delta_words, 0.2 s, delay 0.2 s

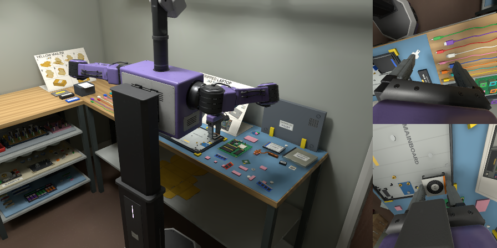R 163 795 1459, 0 100 0, 69 0 72, 53. L -275 709 1675, 0 100 0, -37 0 93, 94. Base. Camera 840, 0 45 89, 100 -1 0

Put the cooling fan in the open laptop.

R right 1 down 7 near 1 close 10 L right 0 B500500500
